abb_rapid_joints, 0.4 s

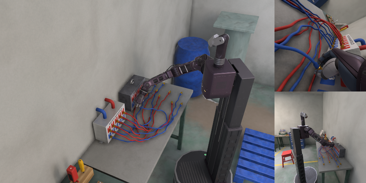R joints 35 43 -49 62 88 -39 -77, 551 -271 48, 27 -14 -95, 46 89 0, 12, tips 12 27 104, 20 51 105, 5 53 105, -9 36 47, -18 35 43. Torso joints 815. Base. Camera 683 1366 1508, -6 -78 -62, -99 10 -3
MoveAbsJ [35.1,42.5,-48.6,61.8,87.9,-39.3,-76.8], vmax, fine, tool0;
g_MoveTo 12.1;
Set_thumb [12.0,26.9,104.5];
Set_index [20.2,50.5,104.9];
Set_middle [5.0,52.7,105.1];
Set_ring [-9.0,36.0,46.6];
Set_little [-18.5,34.8,42.7];
Set_torso [814.8];
Set_base [0.0,0.0,0.0];

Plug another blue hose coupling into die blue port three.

MoveAbsJ [36.9,40.8,-47.8,57.0,89.3,-40.5,-80.5], vmax, fine, tool0;
g_MoveTo 0.4;
Set_thumb [17.4,47.7,97.2];
Set_index [18.9,42.6,102.4];
Set_middle [5.1,43.0,100.9];
Set_ring [-9.2,36.2,46.3];
Set_little [-17.9,34.0,43.6];
